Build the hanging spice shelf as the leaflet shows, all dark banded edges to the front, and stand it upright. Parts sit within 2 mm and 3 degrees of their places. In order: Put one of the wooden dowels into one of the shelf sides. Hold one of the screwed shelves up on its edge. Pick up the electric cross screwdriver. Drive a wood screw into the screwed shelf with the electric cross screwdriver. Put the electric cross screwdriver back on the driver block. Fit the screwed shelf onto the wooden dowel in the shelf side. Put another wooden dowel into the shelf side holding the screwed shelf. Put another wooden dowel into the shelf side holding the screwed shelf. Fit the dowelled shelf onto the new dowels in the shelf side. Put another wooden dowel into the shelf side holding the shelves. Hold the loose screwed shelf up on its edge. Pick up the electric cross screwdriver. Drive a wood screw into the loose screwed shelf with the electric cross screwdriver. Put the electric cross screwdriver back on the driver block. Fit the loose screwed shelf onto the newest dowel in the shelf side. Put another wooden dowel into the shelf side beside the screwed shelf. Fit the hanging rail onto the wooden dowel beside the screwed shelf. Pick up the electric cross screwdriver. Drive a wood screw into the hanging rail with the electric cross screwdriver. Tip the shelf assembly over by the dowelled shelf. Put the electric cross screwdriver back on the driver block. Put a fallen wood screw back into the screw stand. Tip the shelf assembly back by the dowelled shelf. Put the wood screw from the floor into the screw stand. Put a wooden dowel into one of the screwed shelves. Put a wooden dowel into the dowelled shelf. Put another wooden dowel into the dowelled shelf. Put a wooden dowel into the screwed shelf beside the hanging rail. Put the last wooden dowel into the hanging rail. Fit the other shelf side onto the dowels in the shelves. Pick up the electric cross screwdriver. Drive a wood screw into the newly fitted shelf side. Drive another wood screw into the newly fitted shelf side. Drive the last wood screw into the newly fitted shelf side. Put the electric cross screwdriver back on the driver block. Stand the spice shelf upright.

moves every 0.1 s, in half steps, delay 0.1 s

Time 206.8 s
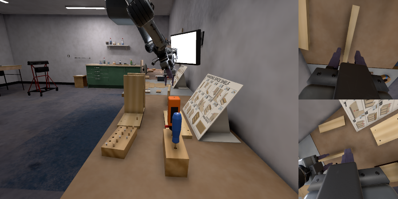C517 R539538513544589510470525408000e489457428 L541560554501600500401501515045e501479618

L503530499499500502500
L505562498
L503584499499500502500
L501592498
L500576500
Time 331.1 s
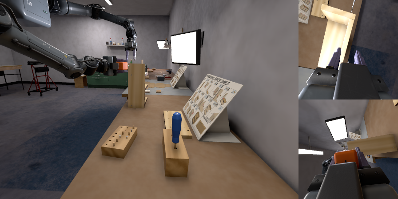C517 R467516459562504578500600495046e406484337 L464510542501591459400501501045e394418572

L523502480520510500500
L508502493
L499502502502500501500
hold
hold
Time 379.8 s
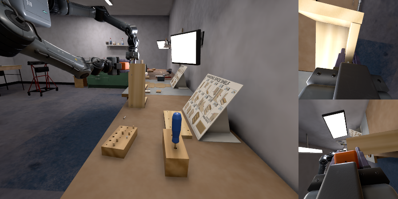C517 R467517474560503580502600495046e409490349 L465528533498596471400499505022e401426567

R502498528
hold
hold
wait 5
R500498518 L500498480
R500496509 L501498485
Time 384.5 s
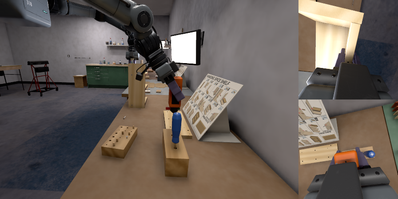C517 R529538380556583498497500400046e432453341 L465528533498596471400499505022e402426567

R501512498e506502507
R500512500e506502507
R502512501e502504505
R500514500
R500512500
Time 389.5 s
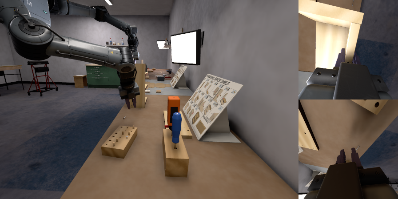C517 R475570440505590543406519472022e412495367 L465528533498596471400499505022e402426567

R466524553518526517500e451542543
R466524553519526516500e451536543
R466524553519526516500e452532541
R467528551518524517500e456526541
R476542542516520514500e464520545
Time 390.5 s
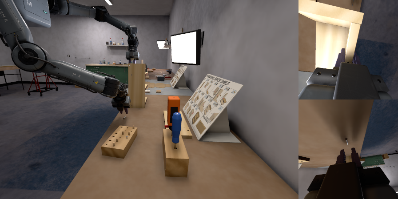C517 R463584459503579562400500505022e396506385 L465528533498596471400499505022e402426567

hold
R500500500
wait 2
R500512500500502500500e495502511
R500524500500504500500e492502518
R499528502e493502519
R500524500500502500500e496502514
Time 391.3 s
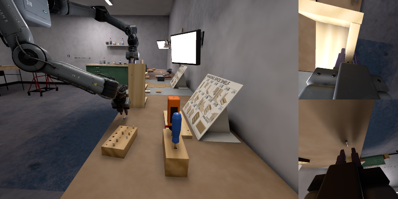C517 R462588459504579562400500506022e395507388 L465528533498596471400499505022e402426567

R503518499e498500510
R501512498e498500510
R502508501e499498506
R500508500e501498503
Re500498500
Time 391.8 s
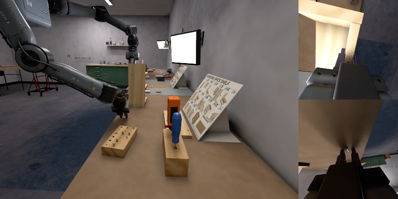C517 R462592459504579562400500507022e395507391 L465528533498596471400499505022e402426567

hold
R502502501498500499478
hold
hold
hold
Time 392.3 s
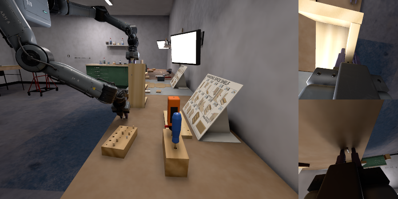C517 R462592459504579561400500507020e395506391 L465528533498596471400499505022e402426567

hold
hold
hold
hold
R498486499
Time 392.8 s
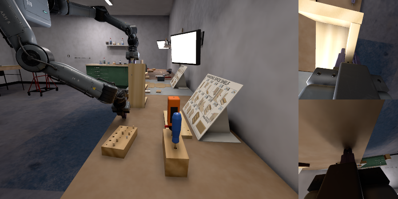C517 R463592459505579561400500507002e395507391 L465528533498596471400499505022e402426567

R498472499502502501500
R501466498e476508509
R501468498e476506518
R500482500e486502511
hold
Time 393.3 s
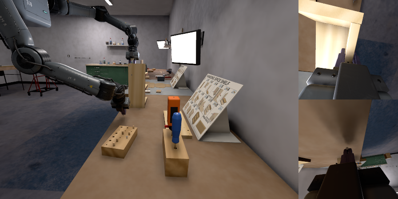C517 R462585459505579562400500508002e390508392 L465528533498596471400499505022e402426567

hold
hold
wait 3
R500496487491490491500
R498494471484480482500
R500496462481476480500
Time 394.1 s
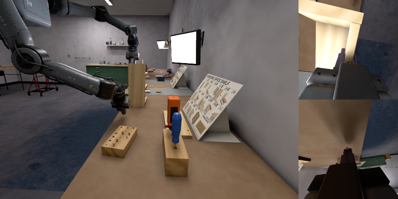C517 R462585457506581558400505503002e388509390 L465528533498596471400499505022e402426567

R501496465481476480500
R503494466481476480500
R501496465481478480500
R501494465481478480500
R501494465481476480500
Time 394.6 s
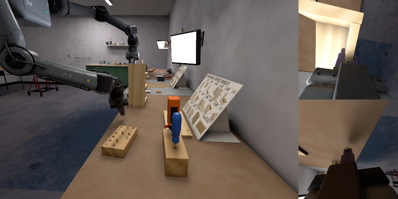C517 R462583447511589544405522478002e386509381 L465528533498596471400499505022e402426567

R503494466482476478500
R503494466482478478500
R503494466481478480500
R503492466481478480500
R503492466481478480500
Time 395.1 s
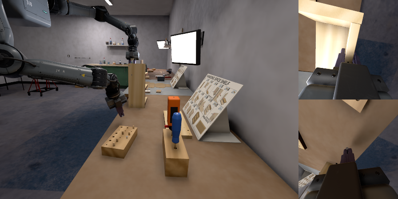C517 R463582437521593531418534453002e384508369 L465528533498596471400499505022e402426567

R502494468481476480500
R503492466482476478500
R503490466482478478500e511480443
R503492466482478478500
R506492468481476480500
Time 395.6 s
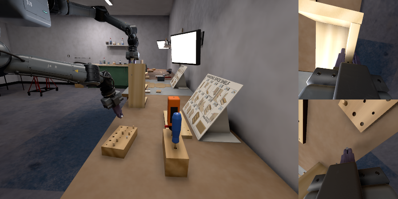C517 R463579428534592519439537430002e386504354 L465528533498596471400499505022e402426567

R502492468481476480500
R504490469482478478500
R505490467482478478500
R505490467481478480500
R504490469481476480500
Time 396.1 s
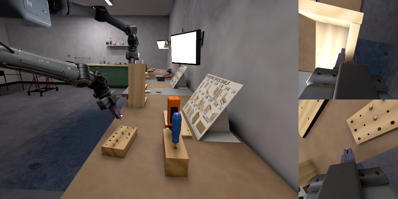C517 R464577419548587512463532413002e390496342 L465528533498596471400499505022e402426567

R504490469480476477500
R504490469480478477500
R504490469481478480500
R504490469481478480500
R502490468482478478500
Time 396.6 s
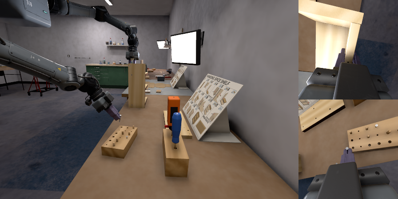C517 R465574410562578508489519402002e394489334 L465528533498596471400499505022e402426567

R503490470482476478500e512478484
R503494470481478480500
R505514476484480482500
R500534480487484485500
R501526489493492492500
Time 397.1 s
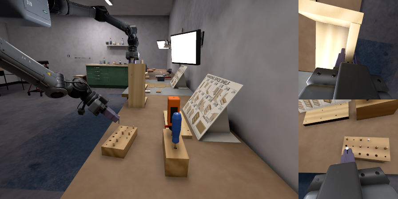C517 R465575403574567511512502401002e395487333 L465528533498596471400499505022e402426567

hold
hold
R500500500500500500500
hold
hold
hold
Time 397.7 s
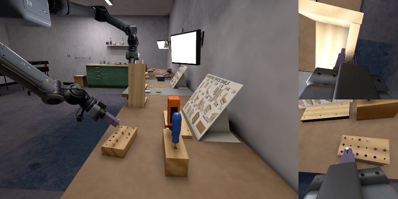C517 R465577402575565511514500401002e395487333 L465528533498596471400499505022e402426567

R502504501
R503508499
R501508498
R501508498
R500508500
R500508500
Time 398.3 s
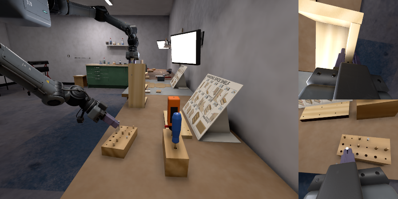C517 R465579402575565511514500401002e394488334 L465528533498596471400499505022e402426567

R500508500
R501506498
R503506499
R502508501
hold
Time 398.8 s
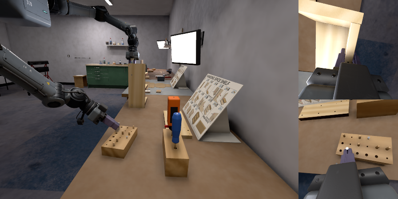C517 R465581402575565511514500401002e394489336 L465528533498596471400499505022e402426567

hold
hold
R500500500500500500518 L501498498499500497523
hold
hold
hold
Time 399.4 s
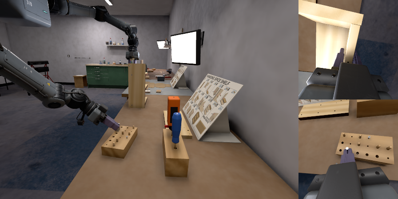C517 R465582402575565511514500401006e394490336 L466527532498595470400500506042e401425567

L498502504
hold
hold
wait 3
L500502500
R498500499
